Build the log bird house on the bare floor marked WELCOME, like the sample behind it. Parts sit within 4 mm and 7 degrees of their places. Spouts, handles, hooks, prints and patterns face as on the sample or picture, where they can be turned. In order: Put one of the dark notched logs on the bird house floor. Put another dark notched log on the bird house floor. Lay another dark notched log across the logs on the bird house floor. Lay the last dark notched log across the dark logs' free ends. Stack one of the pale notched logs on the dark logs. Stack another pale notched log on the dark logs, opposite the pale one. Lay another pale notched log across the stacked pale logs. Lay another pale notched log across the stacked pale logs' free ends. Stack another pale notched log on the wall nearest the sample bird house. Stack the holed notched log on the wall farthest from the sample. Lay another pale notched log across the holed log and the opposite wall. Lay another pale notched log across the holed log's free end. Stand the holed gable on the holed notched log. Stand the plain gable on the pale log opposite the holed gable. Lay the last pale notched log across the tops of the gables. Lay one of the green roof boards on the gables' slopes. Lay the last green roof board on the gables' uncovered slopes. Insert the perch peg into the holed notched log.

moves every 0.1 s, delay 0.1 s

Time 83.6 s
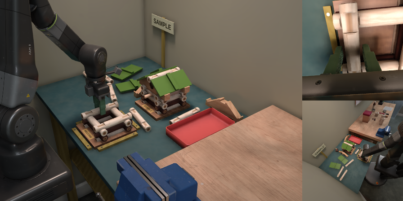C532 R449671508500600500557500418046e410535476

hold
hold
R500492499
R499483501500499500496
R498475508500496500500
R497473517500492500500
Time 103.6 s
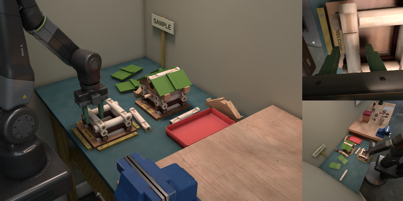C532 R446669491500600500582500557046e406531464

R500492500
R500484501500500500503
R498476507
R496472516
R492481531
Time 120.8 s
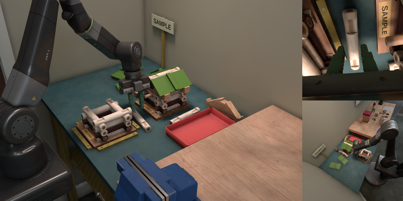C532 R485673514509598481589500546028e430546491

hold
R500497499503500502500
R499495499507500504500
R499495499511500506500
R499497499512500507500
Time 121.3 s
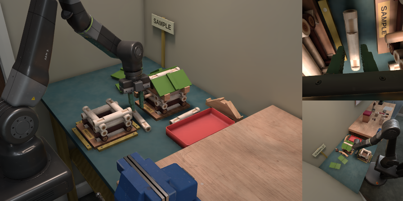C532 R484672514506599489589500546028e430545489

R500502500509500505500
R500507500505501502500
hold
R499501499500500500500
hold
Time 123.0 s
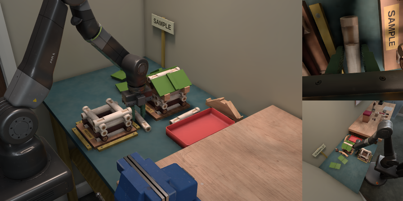C532 R485684514500600500589500546031e438549491

hold
R499499499
hold
hold
R499492499
R499482499
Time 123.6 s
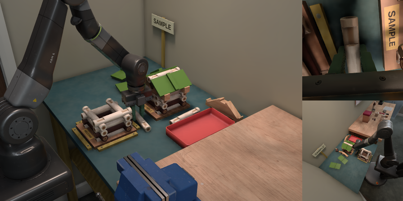C532 R484684514500600500589500546024e437549491

R499470499
R500461500
R500454500
R498452499500502501500
R493458498500507501500
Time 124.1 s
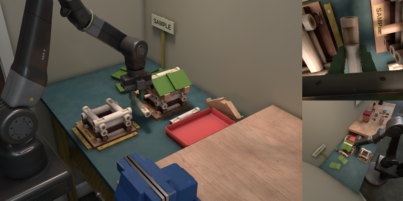C532 R484664514500600500589500545024e429541482

R490467498500513500500
R487478498500516500500
R485486498500518500500
R485492498500519500500
R485495497500518500500
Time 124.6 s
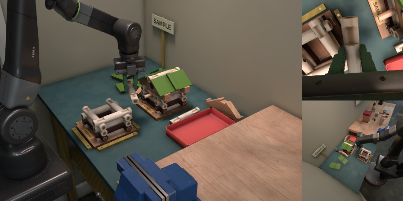C532 R478650514500600500598500519024e418535473

R485498498500518500500
R485500498500518500500
R486501497500518501500
R486501497500518501500
R486502498500519500500
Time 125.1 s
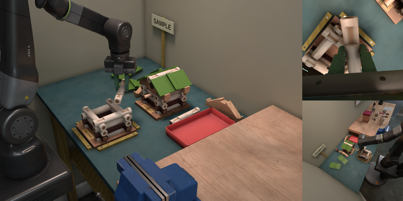C532 R470650513499600500599501484024e413534470

R485503498500519500500
R485503498500518500500
R485503497500518500500
R486503497500518500500
R486503498500518500500
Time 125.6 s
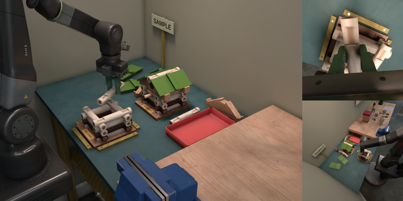C532 R462652512500600500587500451024e409532468

R486503498500519500500
R485504497500519501500
R485506498500518501500
R486509498500517500500
R490512498500512500500
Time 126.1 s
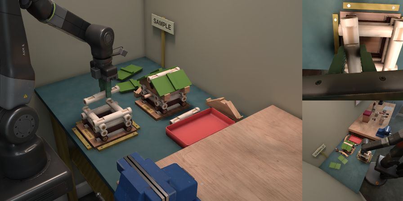C532 R454655511499600500564500424024e406532466

R495513498500507500500
R498509500
hold
hold
R500499499
R500500499
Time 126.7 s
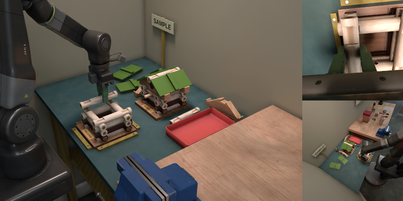C532 R452659511500600500557500418024e407532469

R500504499
R500509499
R500510500
R500509500
R500508500
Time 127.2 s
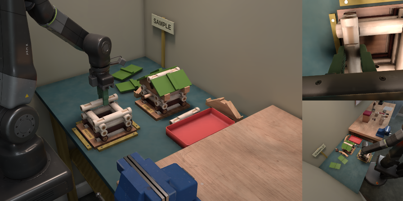C532 R452663511500600500557500418024e408533471

R500507499501500500522
hold
hold
hold
hold
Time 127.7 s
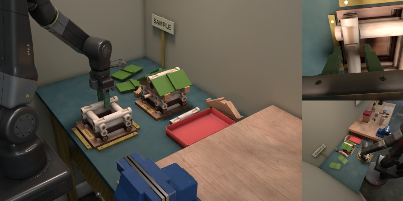C532 R453665511499600501557501418047e410534473

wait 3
R500492500
R500482500
R502471503
R507464509499501499487
R516467521
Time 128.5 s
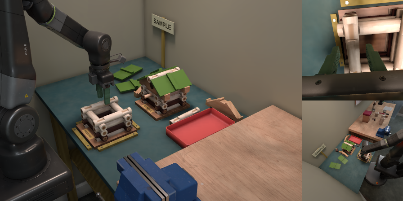C532 R453658512500600501557501418046e406532468

R524475532
R530486539499500500500
R531493542499501499500
R532496543
R532496542
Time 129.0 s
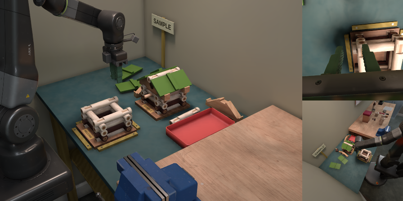C532 R467646529501600499556498417033e412535476

R532496541499501499500
R531496541
R531496542
R531496542500500499500
R531501541500501499500
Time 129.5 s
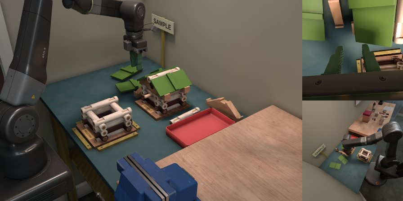C532 R485644552501600497555497416033e425546495

R530507540500501499500
R526518534
R520527526500500499500
R512533516
R506535509
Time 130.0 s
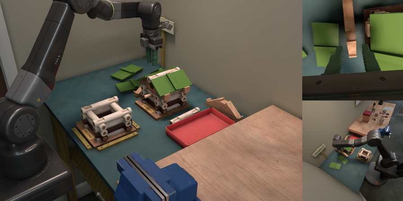C532 R501652572502600495554495416033e437563512

R503528503
R501518500
R500508499
hold
hold
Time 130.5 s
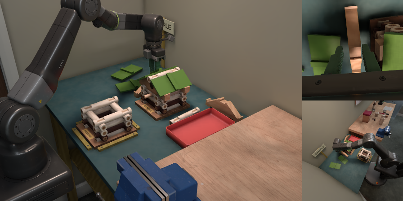C532 R503665574503600496554495416033e440569517

R501507497
R502514495
R502517496
R500515497
R500514498
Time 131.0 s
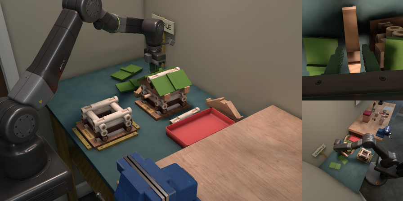C532 R503670573503600496554495416033e442571517

R500511499
R500506499
R499501499
hold
R499499499500501500466
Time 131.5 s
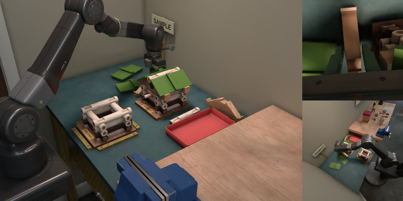C532 R503675573503600496554495416033e443573519

hold
R500499499500500500500
hold
hold
hold
R500491499
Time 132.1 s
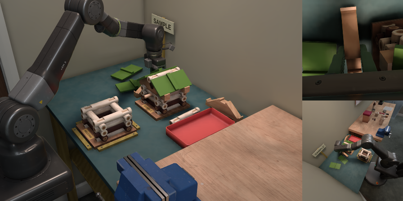C532 R503675573503600496553495416025e443573519

R500481499
R499469499
R499459498
R498451496500502500500
R495448492500504500500
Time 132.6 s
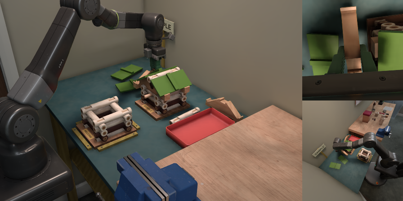C532 R503660573503600496553495415025e440568516

R492449485500506500500
R488452479500509500500
R484457473500513500500
R480464467500516500500
R479472463501518500500
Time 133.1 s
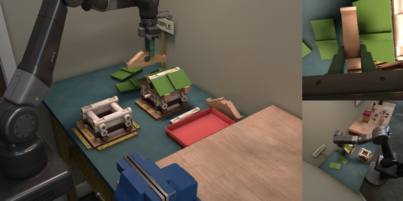C532 R497635563503600496537495407025e432554504

R478480462501519500500
R477487462500519501500
R477492462500519501500
R477495462501519500500
R477497461501518500500
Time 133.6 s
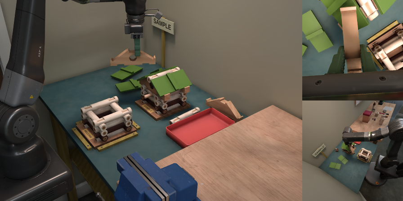C532 R484627542501600497502497400025e421540485

R477498462500518500500
R477498462500519500500
R477498462501519500500
R477497461501519500500
R477498462500518500500
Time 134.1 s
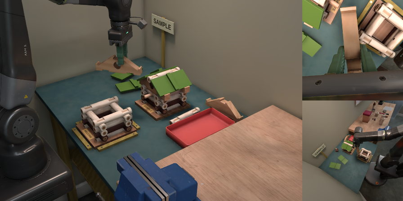C532 R471626522501600498466499406025e408532468

R477498462500518501500
R478498462500519500500
R478499462500519500500
R477504463501518500500
R478510464501518500500
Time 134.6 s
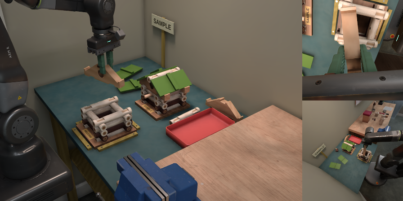C532 R457626499500600499433500426025e392529446

R481520467500516500500
R484529473500514500500
R489534482500509500500
R494535490500505500500
R497528496
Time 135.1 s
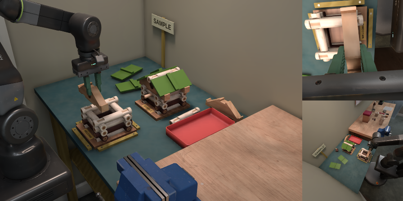C532 R449640487500600500419500442025e387530440

R499519499
R500509500
hold
hold
hold
hold
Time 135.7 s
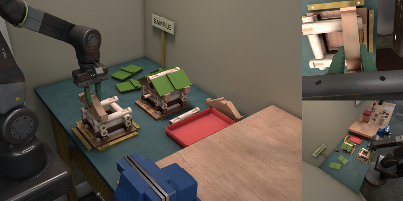C532 R448647487500600500418500443025e391529445

hold
R501500501
hold
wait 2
R499504500500501501500
R499509500
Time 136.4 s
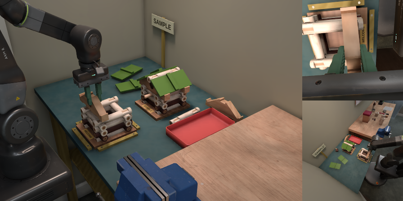C532 R449647487500600500418500443025e391529445

R500511500500501500500
R500510500
R500508500
R500507500500500500521
hold
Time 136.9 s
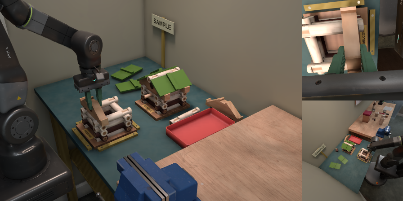C532 R448652487500600500417500444025e394529449

R500501500
hold
hold
hold
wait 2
R500492500
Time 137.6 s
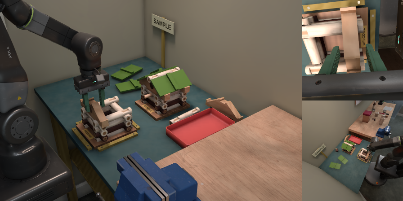C532 R448653487500600500417500444046e395529450

R502483500500500500496
R510475503
R520473508499500499500
R534484513
R546497516498499498500
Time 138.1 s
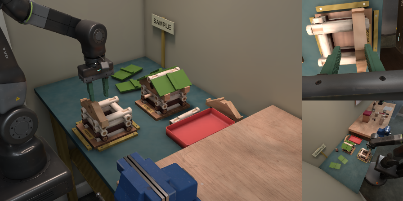C532 R455643489501600499417500444042e392529447

R551505518498499498500
R551507518499500498500
R550507517499500497500
R550506517498499497500
R550506518498499497500
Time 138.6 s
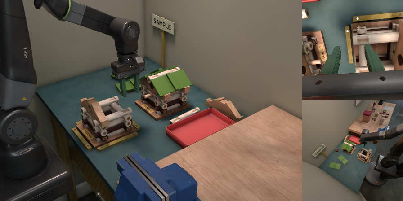C532 R483645498504600496418501443042e412532464

R550506518
R550506517499499497500
R550506517498499497500
R549506518499500497500
R549506517499500497500
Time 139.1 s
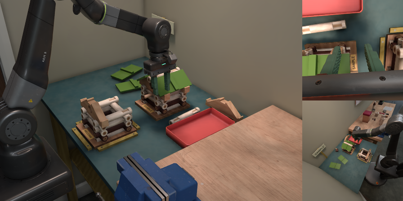C532 R511649507507599492418502442042e433541477

R549505517499499497500
R549505518499499497500
R549506517498499497500
R550506517
R549506517499500498500
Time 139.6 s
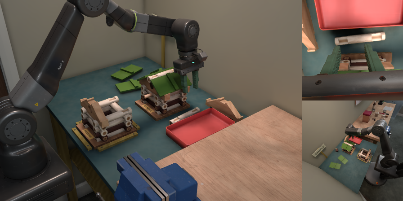C532 R542653517512599489419503441042e456561490

R549506517499500497500
R549506517499499497500
R548508517499499497500
R538516513
R526524510499500498500
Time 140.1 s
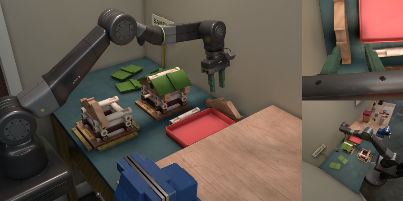C532 R566657525515598487420504440042e471582497

R513522505
R504516502
R500507500
hold
hold
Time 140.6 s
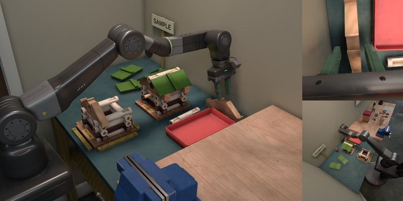C532 R572667527516598486420505440042e478596500

hold
hold
hold
R498498499
R497498499
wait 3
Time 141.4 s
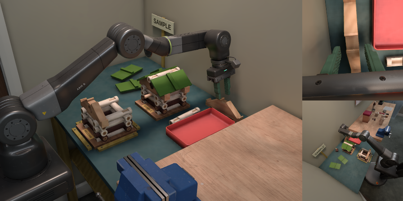C532 R571666526516598486420505440042e477595500

R499507500
R500515500500499500500
R500522500
R499523500
R498521500
R499516500
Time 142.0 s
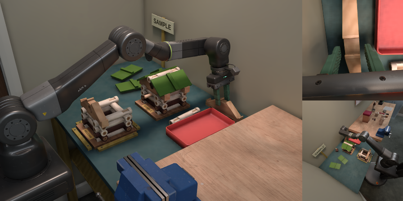C532 R572675527516598486420505440042e478598501

R499512499
R499510499
R499506499
hold
hold
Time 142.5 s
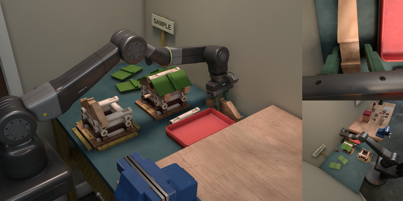C532 R572682526516598486420505440042e479601501

R499498500500500499460
R499499500500500499460
R499499500500500500460
hold
R499499500500500500470
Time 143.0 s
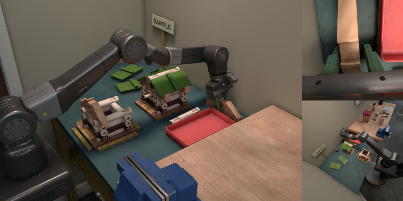C532 R572682527517598486420505440030e479600501

hold
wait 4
R499491499
R499481499
R498468499
R497459500
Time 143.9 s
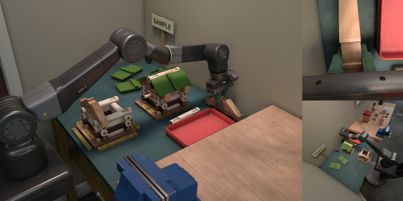C532 R572678526516598486420505440025e479599501

R494451499
R491448498
R484448496
R476451495
R467457493500501501500
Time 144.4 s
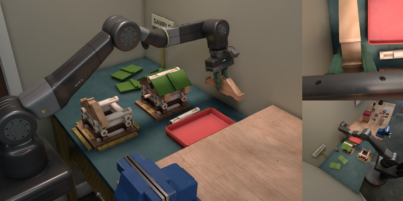C532 R568653526517598486420505440025e473585498

R461464491
R455472490
R450479489499501501500
R448487489
R448493489
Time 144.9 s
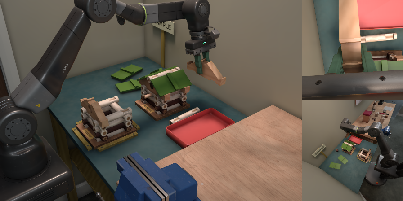C532 R546635522516598486420504441025e454560491

R446496489
R446497488499501501500
R446498488
R447498489
R447497489500501501500
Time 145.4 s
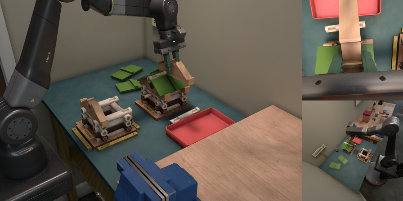C532 R516633516515598485419503441025e433543482

R446497488499501502500
R446498488
R447499488
R448503489500501501500
R450509489
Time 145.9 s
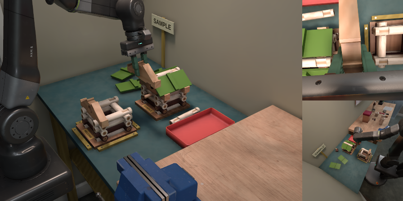C532 R487633511513598484419502442025e414534471

R457520491
R466529493500501501500
R478535495
R488535497500500501500
R495528499
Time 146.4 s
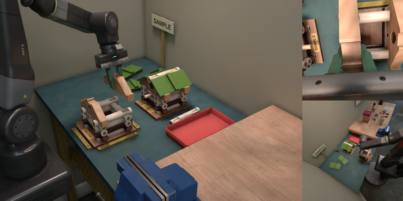C532 R466645507512598483418501443025e406532467

R499519500
R500509500
R500502499
hold
hold
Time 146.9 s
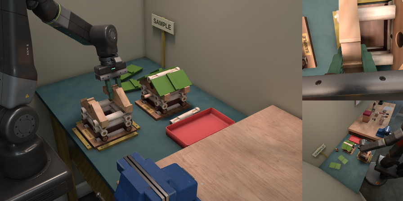C532 R465654507512598483418500443025e409533472

hold
hold
hold
R500500499
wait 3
R500504500
R500509500
R500510500
R500509500
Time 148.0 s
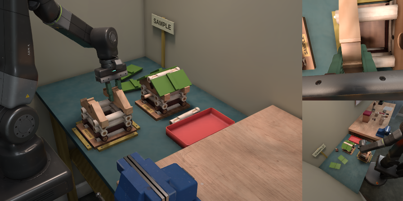C532 R465657507512598483418500443025e410534473

R500508499
R500507499500500500521
hold
hold
hold
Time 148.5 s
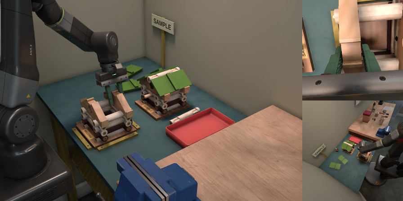C532 R465661507512598483418500443044e412535476

hold
hold
R499492500
R499483501
R500472502500498500500
R503464503500496500485
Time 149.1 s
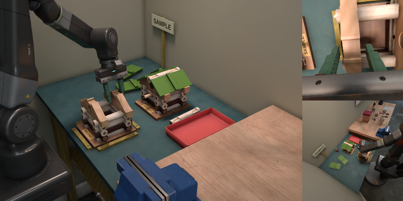C532 R465656508512598483418500443046e410534474

R511463504501491501500
R519468504502486502500
R524478503503484502500
R526487502503483502500
R527494502502482502500
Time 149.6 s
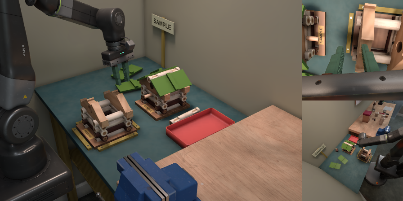C532 R474639509512599490433501426031e407532466

R527498502502482502500
R527500502503482502500
R527501501503482502500
R527501501502482502500
R526502502502482502500
